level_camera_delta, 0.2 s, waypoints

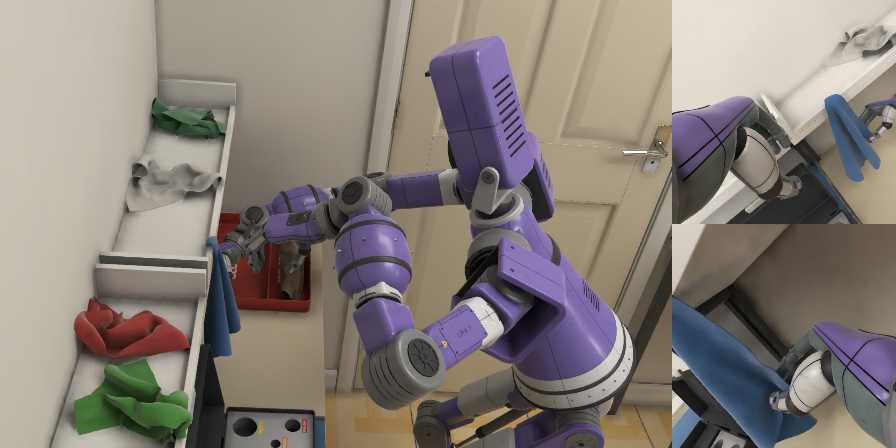R -156 1135 1251, 15 34 -93, -99 0 -16, 17, tips 15 30 124, 21 63 125, 4 60 125, -12 60 122. L -24 892 1085, -21 98 3, 97 21 -14, 38, tips 15 -20 124, 21 -73 125, 4 -73 125, -13 -73 122. Base. Camera 1305, 6 59 80, 100 -9 0

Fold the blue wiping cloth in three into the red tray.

R500500500500500500487t499506500i500494500m500491500r500492500 L500500501500499499500t500500500i500500500m500500500r500500500 B500500500
